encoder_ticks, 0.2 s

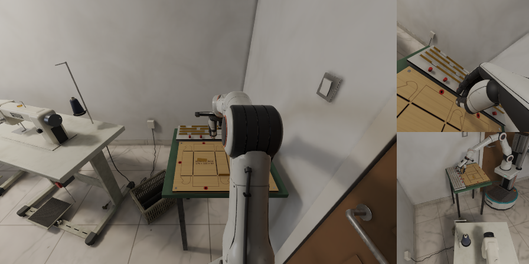R joints 24 24 91 -8 34 -11, 706 -264 886, -3 -1 -100, 92 -38 -2, 7, tips 22 52 177, 33 81 178, 9 81 178, -14 58 93, -30 55 85. Torso joints 390. Base. Head -23 36. Camera 22 121 1473, 75 -32 -59, -39 -92 0
2320,2321,3082,1953,2434,1928,7,22,52,177,33,81,178,9,81,178,-14,58,93,-30,55,85,390,0,0,2048,1787,2457

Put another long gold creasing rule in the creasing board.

2351,2400,2965,1988,2475,1858,7,21,53,176,33,80,178,9,80,178,-14,58,93,-30,55,85,390,0,0,2048,1787,2457
